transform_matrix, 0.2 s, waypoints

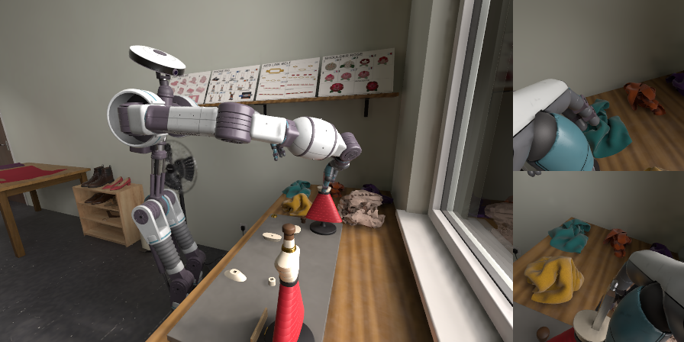R 797 -56 1029, -29 7 -95, 26 97 -1, 23, tips 22 27 153, 22 85 155, 9 55 82. L 574 240 1121, 37 -10 -92, -26 -97 0, 110, tips 21 7 153, 30 -121 154, 6 -125 154. Base. Camera 639 -1113 1378, -14 96 -25, 99 14 -4
right matrix: -0.922 0.257 -0.291 0.797 0.248 0.966 0.069 -0.056 0.299 -0.008 -0.954 1.029; gripper: 0.023; thumb: 0.022 0.027 0.153; index: 0.022 0.085 0.155; middle: 0.009 0.055 0.082
left matrix: 0.890 -0.261 0.373 0.574 -0.242 -0.965 -0.098 0.240 0.386 -0.002 -0.923 1.121; gripper: 0.110; thumb: 0.021 0.007 0.153; index: 0.030 -0.121 0.154; middle: 0.006 -0.125 0.154
base: 0.000 0.000 0.000

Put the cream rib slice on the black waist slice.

right matrix: -0.922 0.257 -0.291 0.797 0.248 0.966 0.069 -0.056 0.299 -0.009 -0.954 1.030; thumb: 0.022 0.026 0.153; index: 0.023 0.085 0.155; middle: 0.009 0.056 0.081
left matrix: 0.869 -0.349 0.351 0.582 -0.324 -0.937 -0.130 0.225 0.375 -0.001 -0.927 1.112; gripper: 0.093; thumb: 0.021 -0.001 0.153; index: 0.030 -0.113 0.154; middle: 0.006 -0.115 0.154
